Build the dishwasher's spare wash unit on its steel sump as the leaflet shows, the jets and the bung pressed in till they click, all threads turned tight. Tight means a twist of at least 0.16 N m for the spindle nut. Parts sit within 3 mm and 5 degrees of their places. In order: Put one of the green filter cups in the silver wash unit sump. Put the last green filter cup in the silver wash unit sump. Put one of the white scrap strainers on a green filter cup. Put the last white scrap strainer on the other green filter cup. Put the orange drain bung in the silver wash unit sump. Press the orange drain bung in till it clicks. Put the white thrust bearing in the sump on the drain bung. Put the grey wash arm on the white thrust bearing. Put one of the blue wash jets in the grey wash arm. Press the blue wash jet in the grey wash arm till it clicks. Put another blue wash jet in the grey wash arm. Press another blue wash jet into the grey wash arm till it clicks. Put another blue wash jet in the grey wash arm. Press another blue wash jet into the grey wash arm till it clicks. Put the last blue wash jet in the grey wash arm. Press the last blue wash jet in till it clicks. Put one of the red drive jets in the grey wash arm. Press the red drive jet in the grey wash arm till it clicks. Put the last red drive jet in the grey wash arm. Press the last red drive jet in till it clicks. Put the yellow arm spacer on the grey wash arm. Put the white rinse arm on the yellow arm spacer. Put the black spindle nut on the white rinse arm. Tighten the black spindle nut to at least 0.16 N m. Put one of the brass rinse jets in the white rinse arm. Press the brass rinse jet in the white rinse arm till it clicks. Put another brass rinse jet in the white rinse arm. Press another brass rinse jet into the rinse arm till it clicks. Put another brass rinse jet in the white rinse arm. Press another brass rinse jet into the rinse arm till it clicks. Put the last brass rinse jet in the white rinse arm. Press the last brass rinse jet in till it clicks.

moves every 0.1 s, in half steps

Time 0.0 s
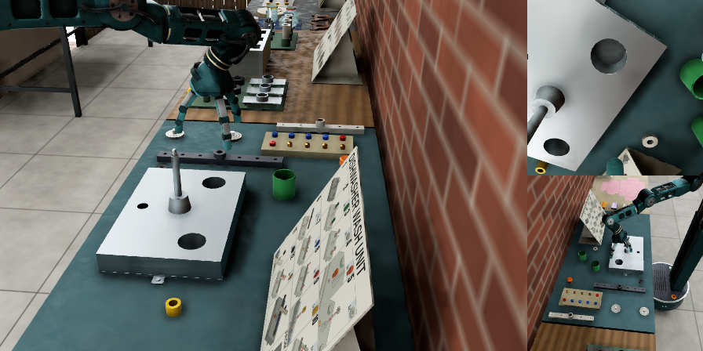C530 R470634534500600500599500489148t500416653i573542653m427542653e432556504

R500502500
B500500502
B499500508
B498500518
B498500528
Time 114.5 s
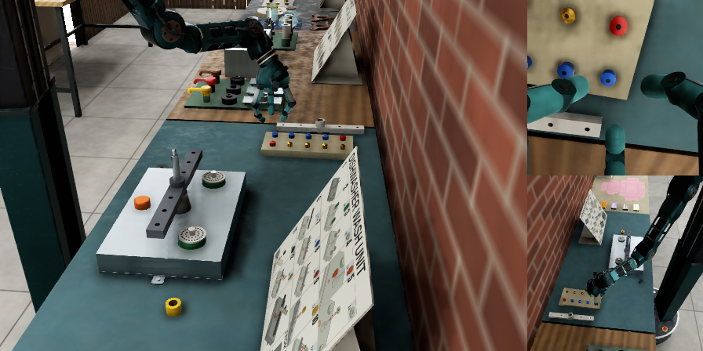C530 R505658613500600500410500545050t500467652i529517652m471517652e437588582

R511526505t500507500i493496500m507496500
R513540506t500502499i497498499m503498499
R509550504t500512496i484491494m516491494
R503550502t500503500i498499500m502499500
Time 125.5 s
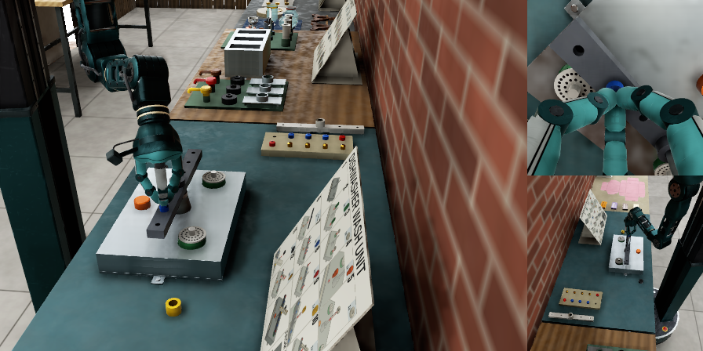C530 R448645478501600500477501597000t500493654i508505654m493504654e408598550

R500518500t500506497i494497497m507496496
R500524500t500506497i495497497
R500524500t500511494i489494493m512493492
R499530502t500509496i491495495m510494494
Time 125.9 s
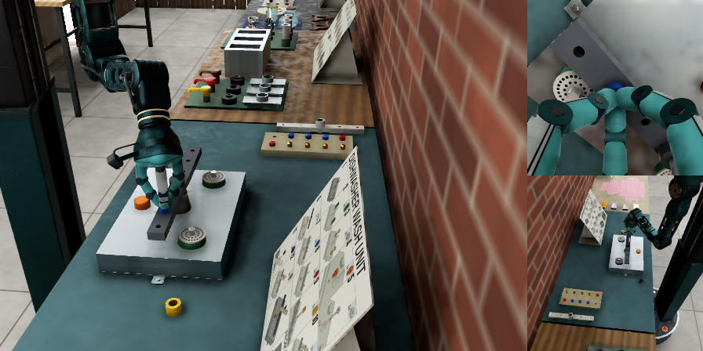C530 R448647478501600499477502597000t500494653i508505653m493504653e408598551

R499536502
hold
hold
R498522499t500508496m510494495
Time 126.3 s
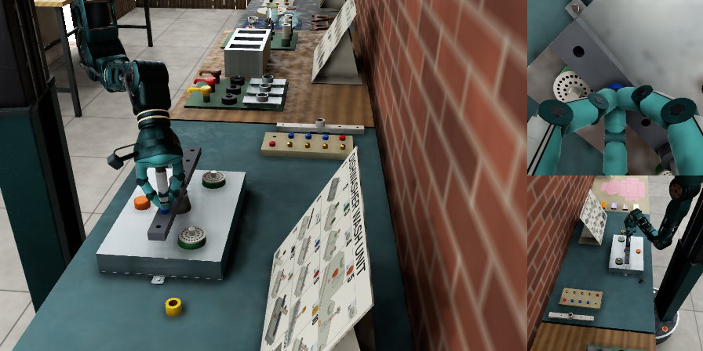C530 R448647478502600498477502597000t500494653i508505653m492504653e408598551

R497510500t500502497i496498497m505497496
R498498499t500491499i505503499m495503498
R500484500t500484500i512507500m488507499
R507466500500498500500t500485501
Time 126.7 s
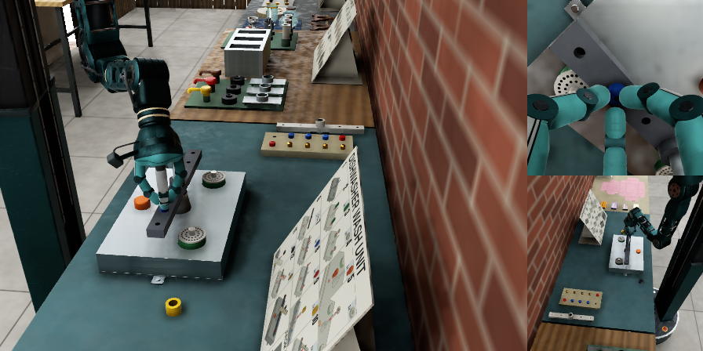C530 R448645478501600500477500597017t500483653i514508652m486508652e408598550

R517460504500494500500t500491500m491505501
R544466511499486502500
R574474520499476502500
R600484531500466500500
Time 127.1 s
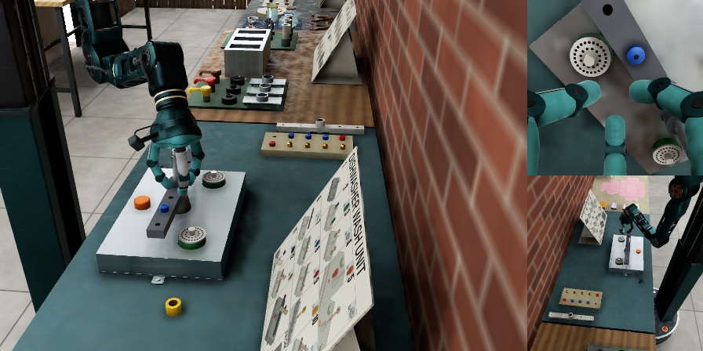C530 R459638481500600499465501594029t500477652i520511653m480511652e411598548

R611494544502462501500
R615502556502460501500
R612506567501460498500
R608510576501460498500
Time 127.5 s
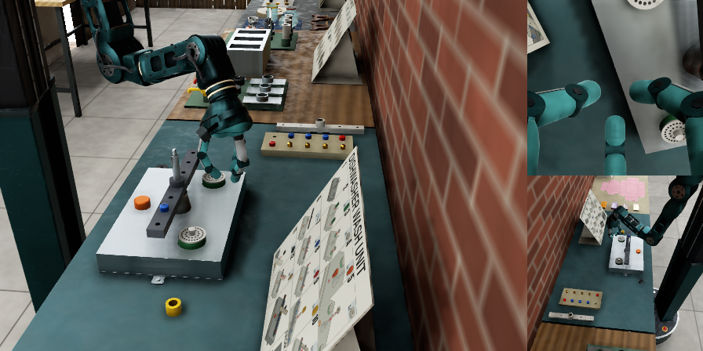C530 R483638493499600499439500580029t500477652i520511653m480511652e419596545

R603514583501460498500
R597516588501462498500
R591516593501462498500
R583516600501464498500
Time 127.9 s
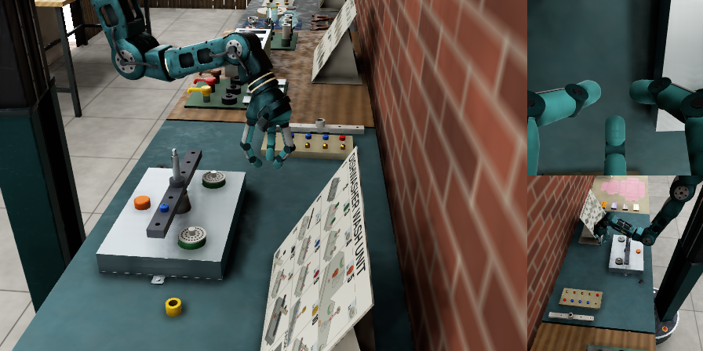C530 R501640509499600499422500562029t500477652i520511653m480511652e428594546

R574518606501464498500
R566518611501464498500
R561518614501464498500
R552520617501466498500
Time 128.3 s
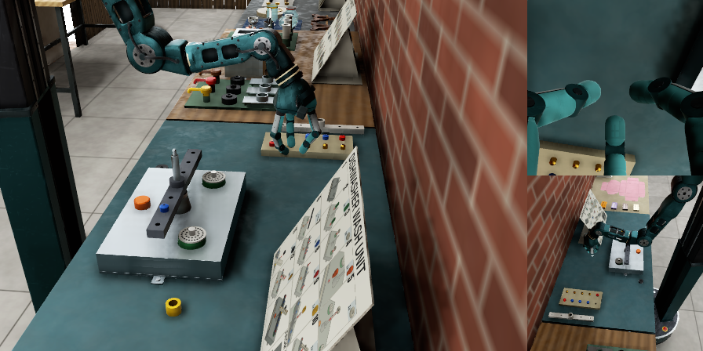C530 R517644535499600499407500537029t500477652i520511653m480511652e435592551

R545522620501466498500
R537522624501466498500
R530520624501466498500
R521522627501466498500
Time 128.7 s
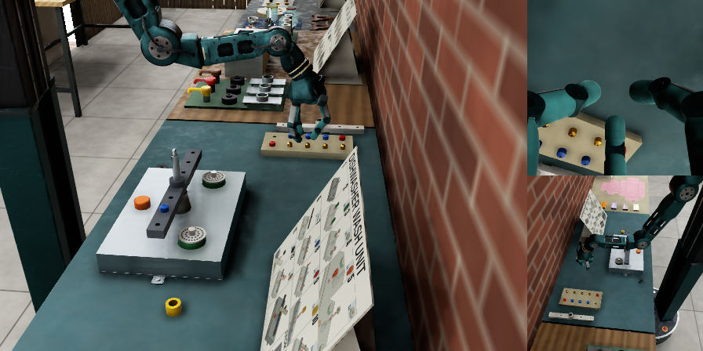C530 R525648561500600499401500513029t500477652i520511653m480511652e441590558

R512522628503468500500
R504524630502468501500
R496524627503468500500
R488526624501468498500
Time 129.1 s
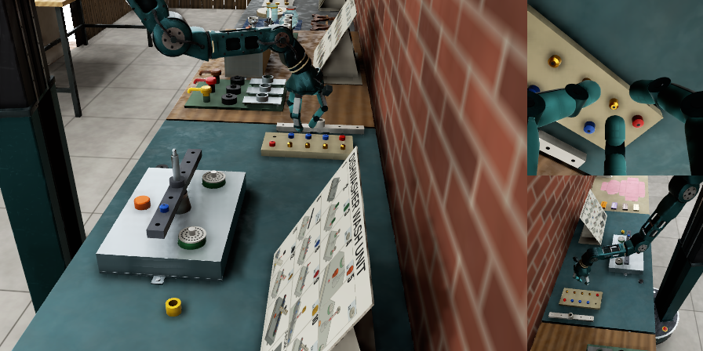C530 R525653588500600500401500489029t500477652i520511653m480511652e444588567

R482524619501470498500
R479522603503474500500
R479520585503478500500
R482516561502484501500
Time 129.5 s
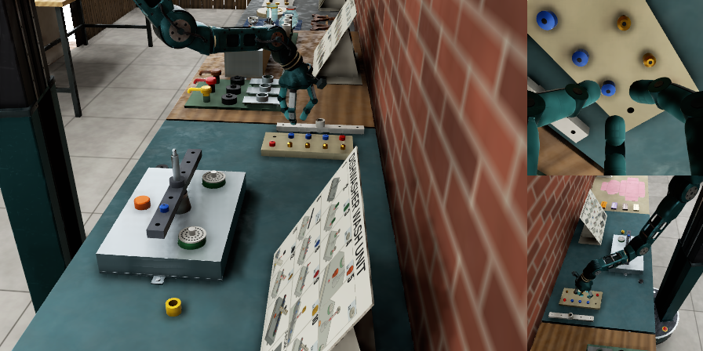C530 R521657609500600500404500472029t500477652i520511653m480511652e446585575

R487510540500490500500
R493506520
hold
hold
hold
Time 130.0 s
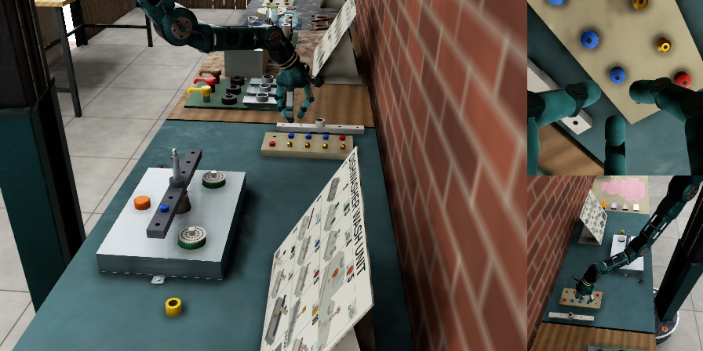C530 R520658613500600500405500469029t500477652i520511653m480511652e446584578

R497520498
R495540497
R497556498500498500500
R501558498
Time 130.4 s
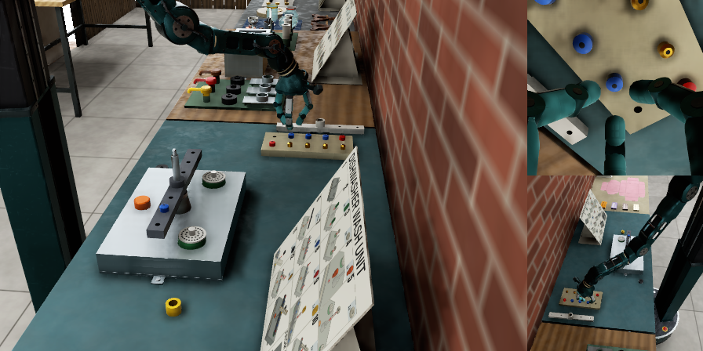C530 R519665612500600500405500468029t500477652i520511653m480511652e447583579

R501548498
R500532500
R499516502
hold
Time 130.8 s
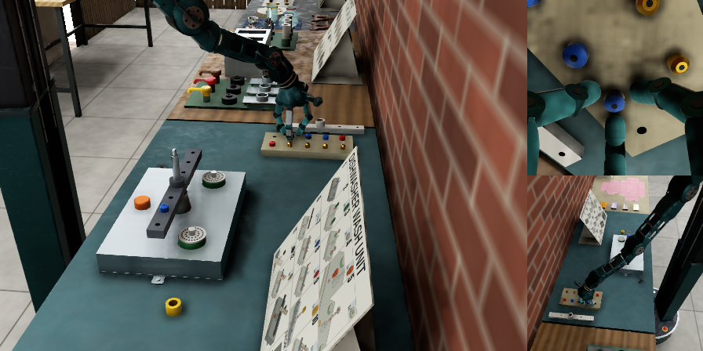C530 R519672612500600500405500468029t500477652i520511653m480511652e453579581

hold
hold
Rt500502500i497498500m502499500
Rt500505500i495497500m504498500
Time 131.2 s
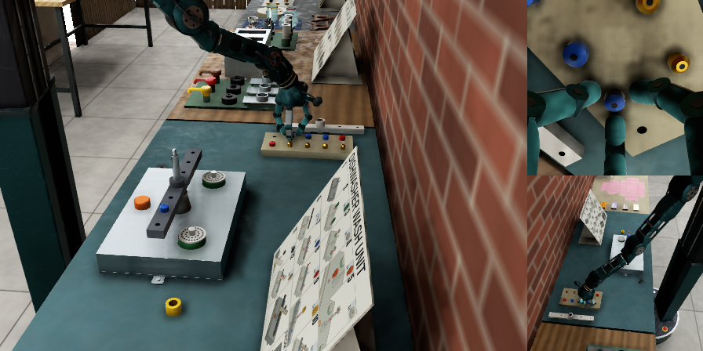C530 R519672612500600500405500468027t500478652i519511653m481511652e453579581

Rm504498500
Rt500505500i495497500m504497500
Rt500505500i495497500m504497500
Rt500505500i495497500m504497500
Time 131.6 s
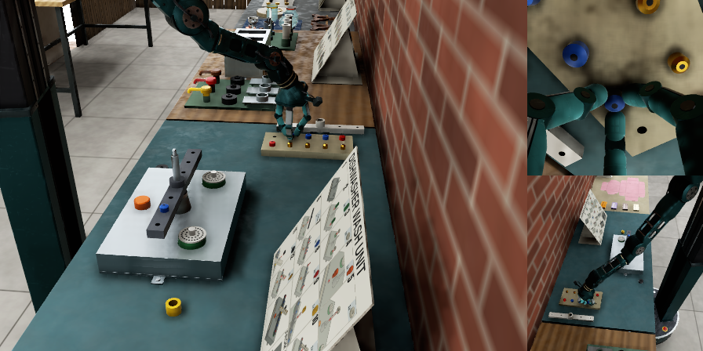C530 R519672612500600500405500468017t500483652i514508653m485509653e452579581

Rt500499500i499499499m505497500
Rt500503499i496497498m503498499
Rt500508496i490494494m508495495
Rt500510495i487493493m510494493
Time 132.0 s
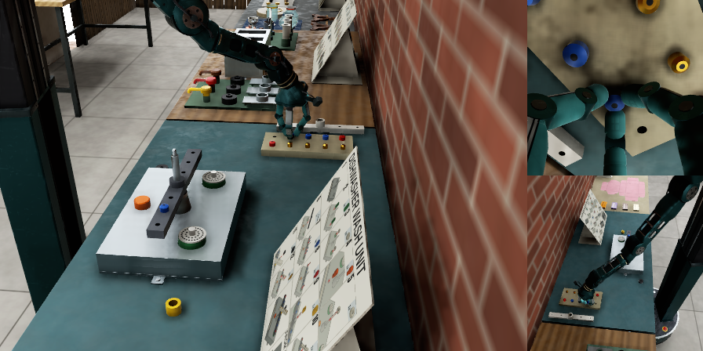C530 R519672612500600500405500468013t500484652i513507653m487507653e452579581

R500500500
R500488500
R501474498
R508464489500504500500
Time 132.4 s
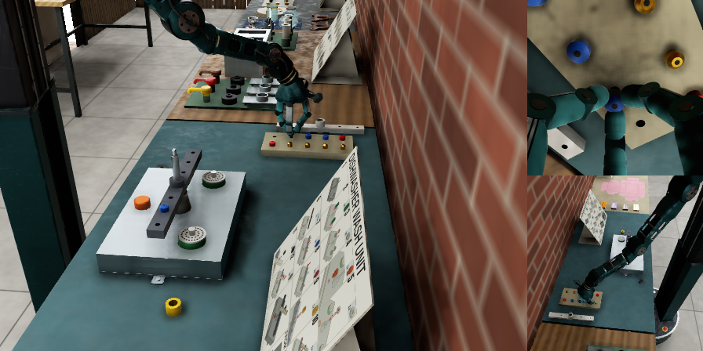C530 R519668612500600500405500468013t500485652i512507653m487507652e450581580

R514460476500508500500
R522458452500514500500
R526456428498518499500
R526454408498522499500
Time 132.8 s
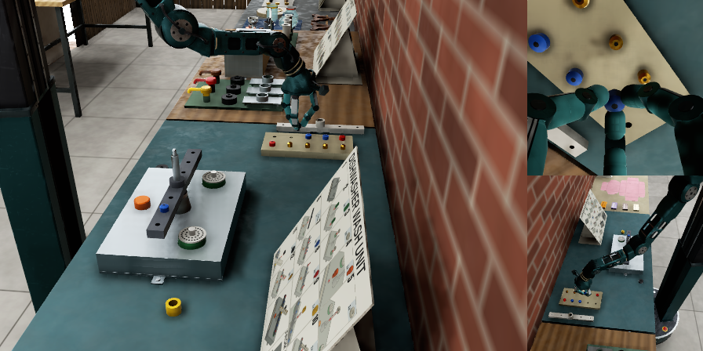C530 R524659600501600500402501479013t500485652i512507653m487507652e447585574

R522456393497526500500i489493494
R513458384499528502500t500510496i487492493m511494494
R505462381499530502500t500511495i486491492m512493493
R496466380498530499500t500512494i484490490m514492492
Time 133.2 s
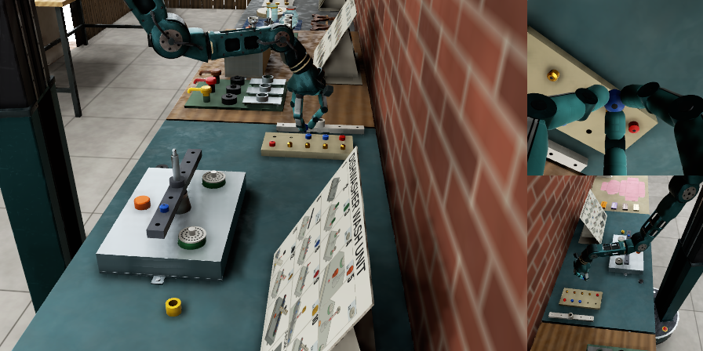C530 R526650576500600499400500499013t500485652i512507652m487507652e444588565

R489470380497530500500i485490491
R479472380497530500500i485490491
R474472381497532500500i485490491
R463476383499532502500
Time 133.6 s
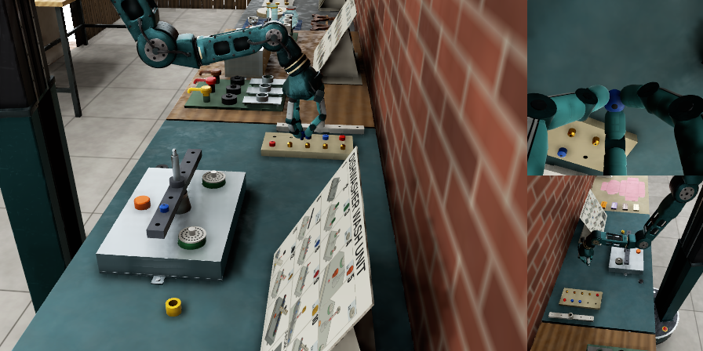C530 R521643551500600498402501522012t500485652i512507652m487507652e439591557

R457478387500532500500
R449480388500532500500
R442480391499534502500
R433482397499534502500
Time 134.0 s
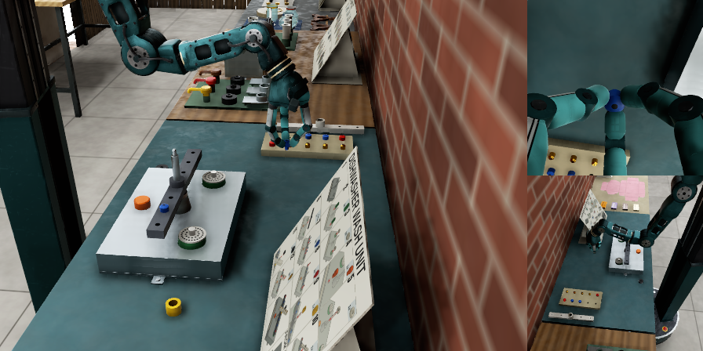C530 R512639531500600499409500541012t500485652i512507652m487507652e432594551

R425486401497536500500
R419490406499536502500
R413490412499536502500
R407492417500536500500
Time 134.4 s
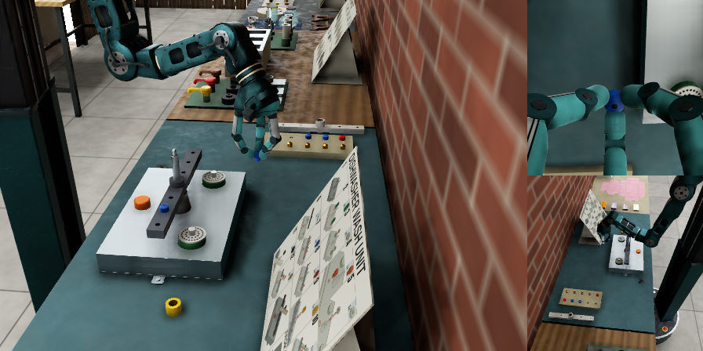C530 R492636509500600499425500566012t500485652i512507652m487507652e423596548

R401498425500538500500i485490491
R395502433500538500500i485490491
R391508443499538502500i485490491
R393514454499538502500i485490491
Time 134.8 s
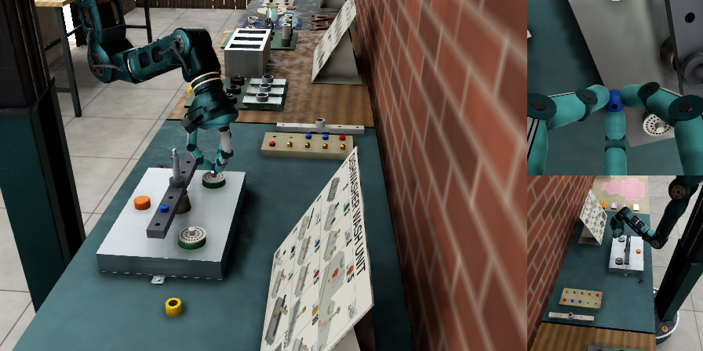C530 R470636495500600500446500584012t500485652i512507652m487507652e413598550

R401518464499536502500i485490491
R414522476500530500500i485490491
R427524485500524500500i485490491
R446524494500518500500i485490491
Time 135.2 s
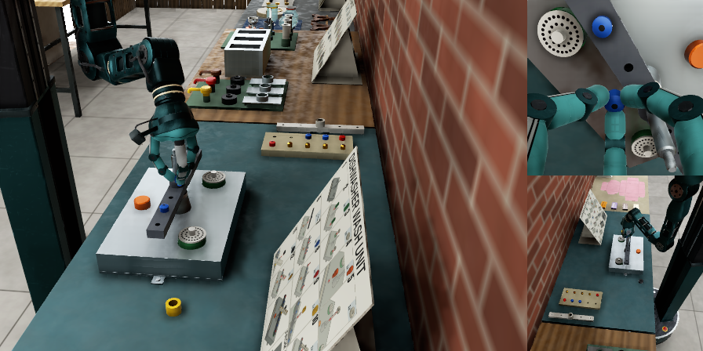C530 R454640491501600500463500593012t500485652i512507652m487507652e405598555

R463520496499512502500i485490491
R481512499499506502500i485489491
Ri485489491
Ri485489491
Ri485489491
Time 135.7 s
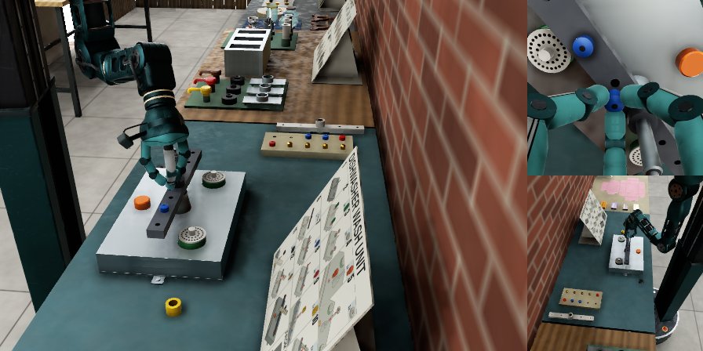C530 R450642491500600500468500595012t500485652i512507652m487507652e403598558

R500504500i485489491
R500514500i485489491
R499526502i485489491
R499526502i485489491
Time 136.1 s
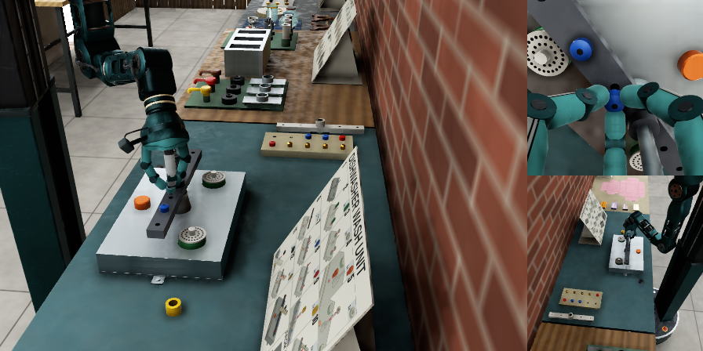C530 R449645491500600500468500595012t500485652i512507653m487507652e403598558

R500520500i485489491
R501514498i485489490
R500514500i485489490
Ri485489491
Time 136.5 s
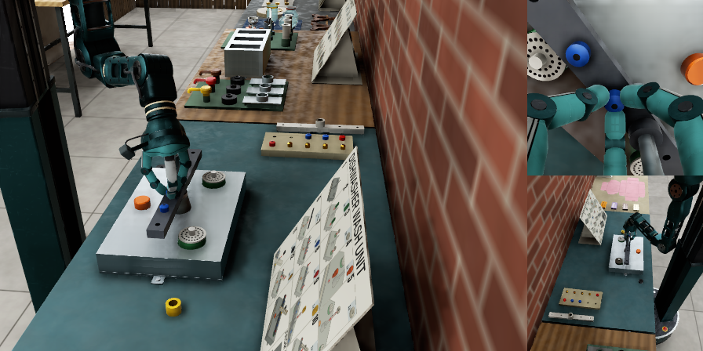C530 R449648491500600500468500595012t500485652i512507652m487507652e403598559

Ri486489491
Ri486489491m513491492
Ri486489491
Rt500509496i489492494m510493495
R500504500t500503499i496497498m504498498
R500506500t500499500i501500500m499500500
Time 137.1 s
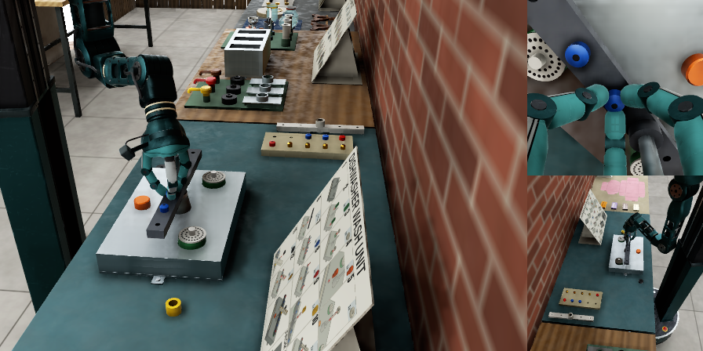C530 R449648491500600500468500595013t500485652i512507653m487507652e402598559

R500506500t500499500m499501500
Rt500498500i501501500m499501500
R500496500t500498499i502501499m498501499
R500490500t500497499i503502499m497502499
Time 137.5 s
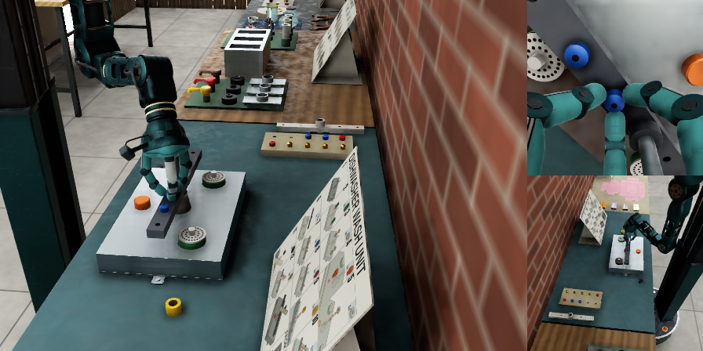C530 R449648491500600500468500595018t500482652i514508653m485508652e402598559

R500484500m498501500
R500482500t500499500i503502500m498501500
R500488500t500499501m499501501
hold
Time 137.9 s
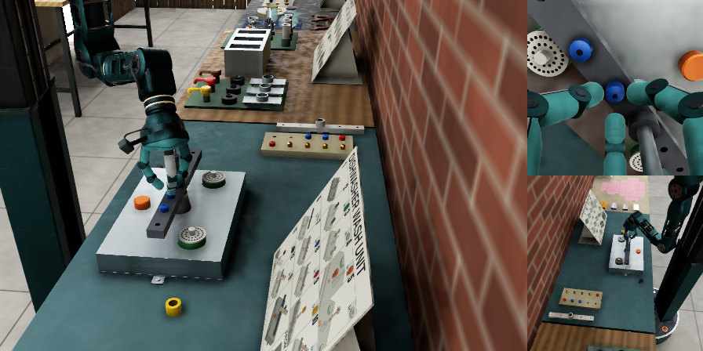C530 R449645491500600500468501595023t500480652i518510652m483510652e403598558

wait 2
Rt500505500i496498500m504498500
hold
Rt500505500i496498500m504497500
Rt500505500i496498500m504497500
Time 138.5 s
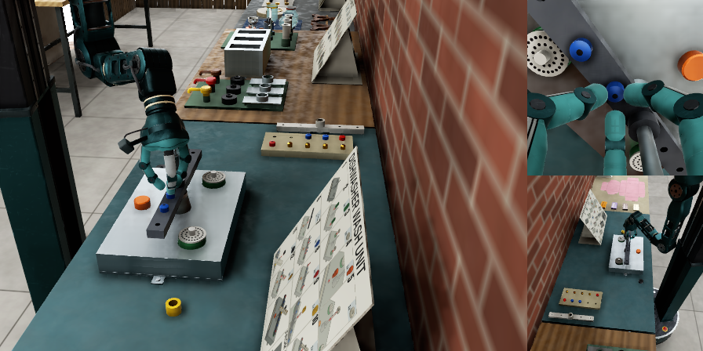C530 R449645491500600500468500595016t500484653i515509652m486508653e403598558

Rt500505500i496498500m504497500
Rt500505500i496498500m505497500
Rt500505500i496497500m505497500
Rt500505500i496497500m505497500
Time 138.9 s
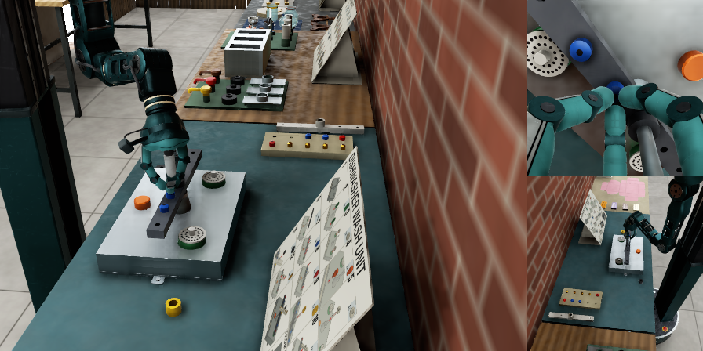C530 R449645491500600500468500595007t500489653i511506652m490506653e403598558

Rt500505500i496497500m505497500
Ri495497500
R500506500t500503499i498499499m503498498
R500514500t500506497i494497497m507496496
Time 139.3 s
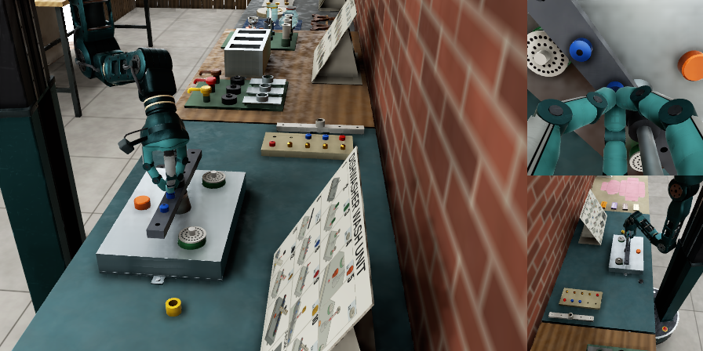C530 R449645491500600500468500595000t500492654i508505654m493504654e403598558

R500520500t500507497m508496496
R500522500
R499526502t500508496i491495495m510494494
R499532502
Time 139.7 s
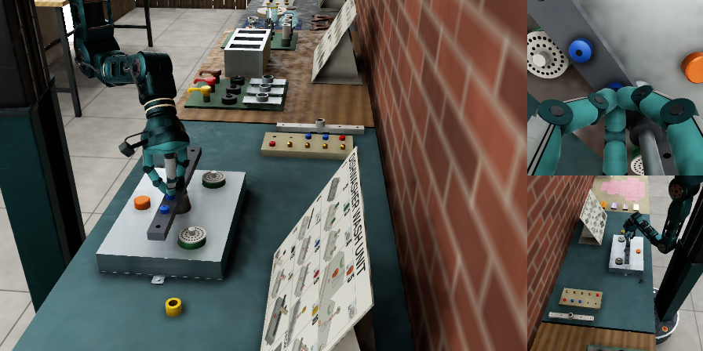C530 R450647491501600499468502595000t500494653i508505653m492504654e403598558

R499536502
hold
hold
R498522499m511494495
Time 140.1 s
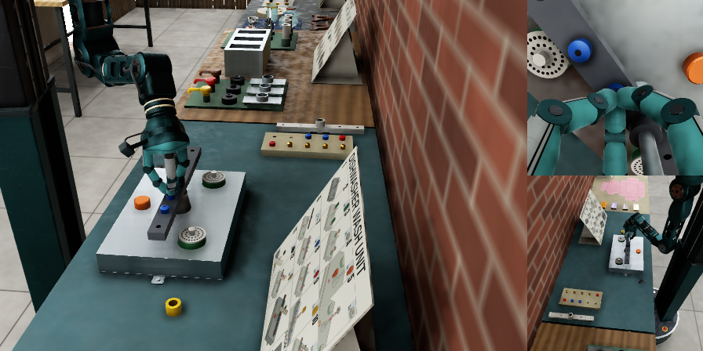C530 R450647491501600498468502595000t500494653i508505653m492504653e403598559

R498512499t500502498i496498497m505497497
R498500499t500491500i505503499m495503499
R500486500t500484500i511507500m488507499
R504470501t500485500i512507501
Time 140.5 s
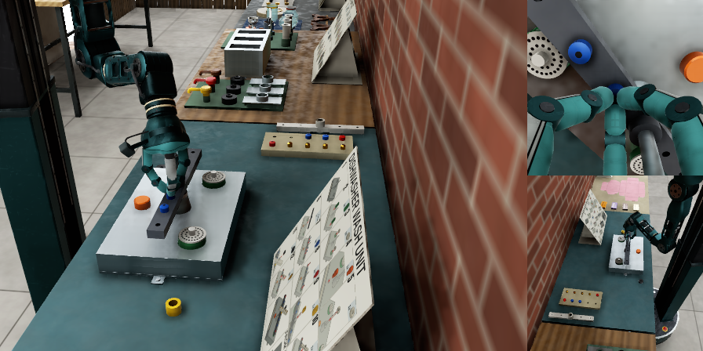C530 R450646491500600500468500595010t500486653i512507652m489506652e403598558

R514462500500496500500
R539464503500490500500i504502500
R567468508500484500500m498501500
R586478517500478500500
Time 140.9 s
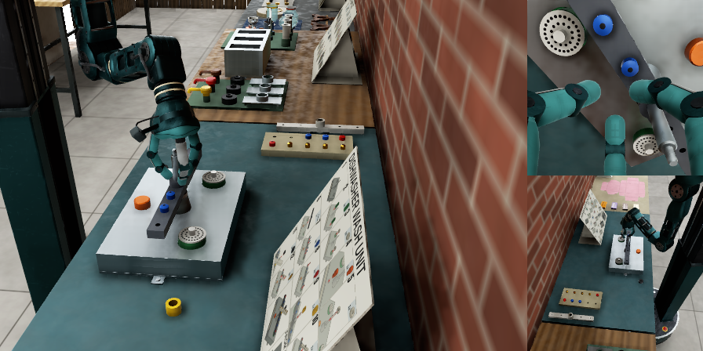C530 R457638492500600499462501593029t500477652i520511653m480511653e407598554

R598486525500474500500
R604492537500472500500
R607496546501472498500
R607498556501472498500
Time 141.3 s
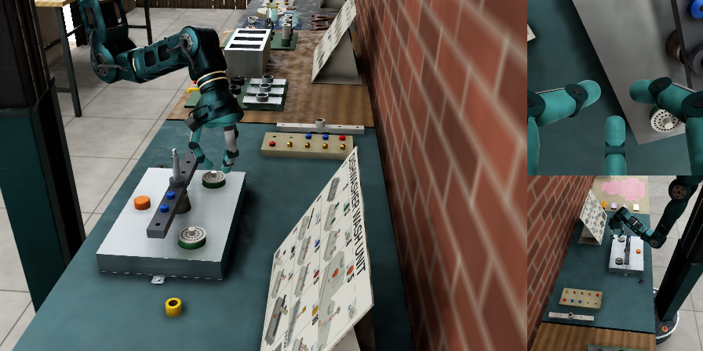C530 R479636498500600499445500583030t500477652i520512653m480512652e416597549

R606500565501472498500
R605500574500472500500
R598502579501472498500
R593502587501472498500
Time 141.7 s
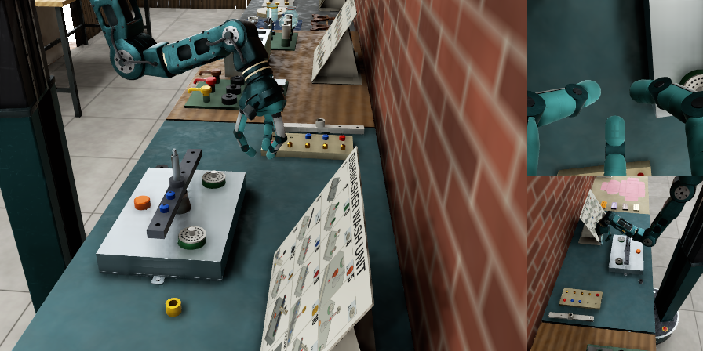C530 R500635513500600499429500570030t500477652i520512653m480512652e428594548

R584504593501472498500
R577502599501472498500
R571502604501474498500
R566502608501474498500
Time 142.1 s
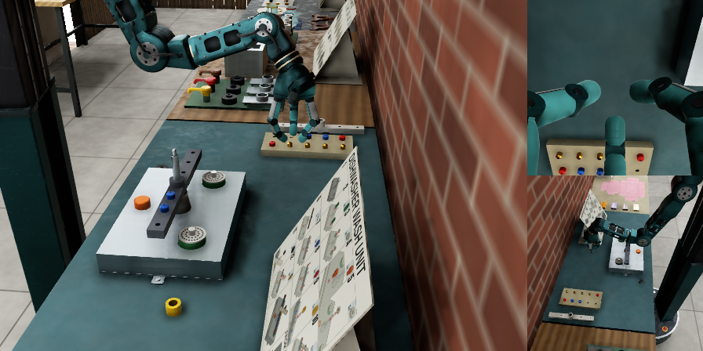C530 R517635534500600500417500555030t500477652i520512653m480512652e438591552

R558504612501474498500
R550504613501474498500
R543504619500474500500
R537504621500474500500
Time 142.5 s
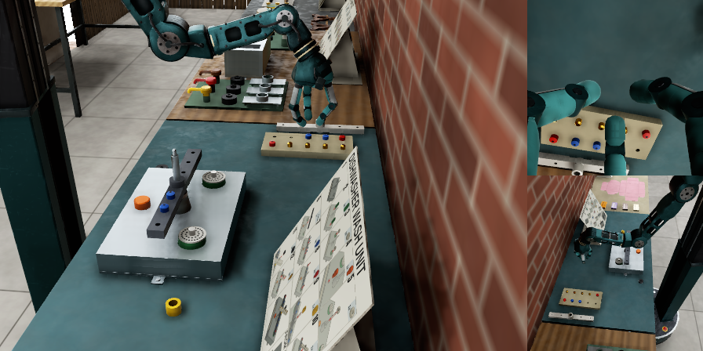C530 R528636557500600499408500538030t500477652i520512653m480512652e447587560

R528504623501476498500
R518504623503476500500
R513504624503476500500
R507506622501476498500
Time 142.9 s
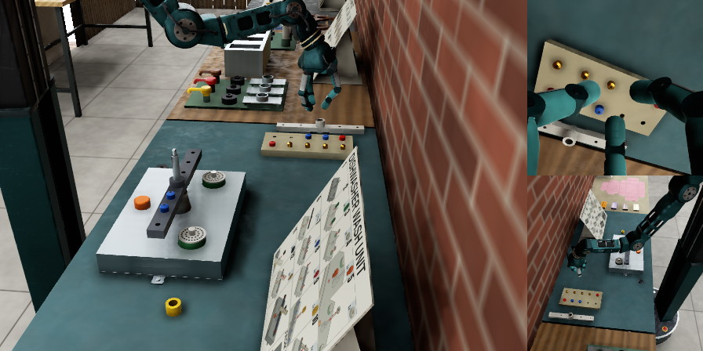C530 R533636584500600500402500521030t500477652i520512653m480512652e452582570

R500508615500476500500
R493508600500480500500
R493506583503484500500
R492506560503488500500
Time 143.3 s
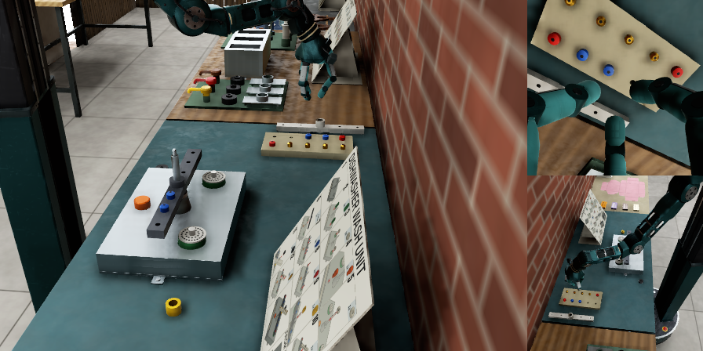C530 R532638603500600499400500508030t500477652i520512653m480512652e454578579

R494504540500492500500
R496504519500496500500
hold
hold
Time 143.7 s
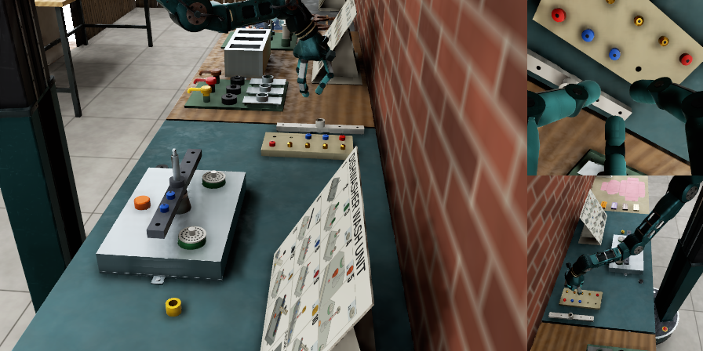C530 R532638611500600500400500503030t500477652i520512653m480512652e455577582

hold
hold
R500512500e498510499
R500526500e498526499
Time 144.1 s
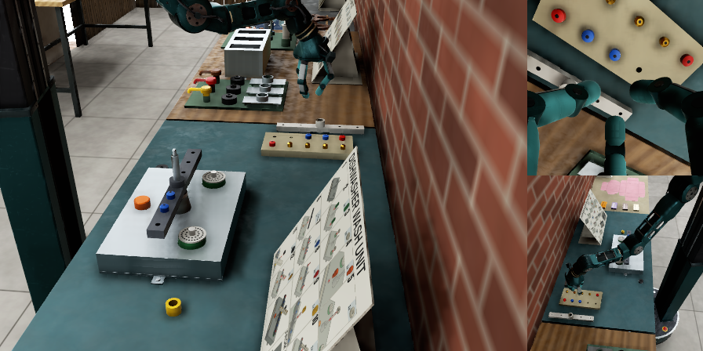C530 R532640610500600500400500503030t500477652i520512653m480512652e455578582

R498544499e498540499
R500554500e500544500
R500556500e500544500
R500548500e500544500
